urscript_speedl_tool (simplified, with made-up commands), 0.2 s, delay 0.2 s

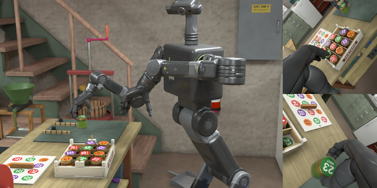R -321 581 1954, 0 100 1, -93 1 -37, 45, tips 15 16 124, 24 76 125, 7 76 125, -10 42 56, -22 42 51. L -22 448 1564, 0 100 0, 87 0 -49, 96, tips 15 12 123, 21 -106 124, 4 -106 125, -13 -107 122, -28 -104 102. Base. Camera 740, 0 23 97, 100 2 0

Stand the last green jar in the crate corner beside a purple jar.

right: speedl(in_tool([0.207, 0.114, 0.013, 0.03, 0.01, -0.37]), a=5)
right: rq_move(175)
right: set_thumb([0.000, 0.000, 0.000])
right: set_index([0.000, 0.000, 0.000])
right: set_middle([0.000, 0.000, 0.000])
right: set_ring([0.000, 0.000, 0.000])
right: set_little([0.000, 0.000, 0.000])
left: speedl(in_tool([-0.003, 0.001, 0.001, 0.00, 0.00, 0.00]), a=5)
left: rq_move(0)
left: set_thumb([0.000, 0.000, 0.000])
left: set_index([0.000, 0.000, 0.000])
left: set_middle([0.000, 0.000, 0.000])
left: set_ring([0.000, 0.000, 0.000])
left: set_little([0.000, 0.000, 0.000])
set_base([0.000, 0.000, 0.00])
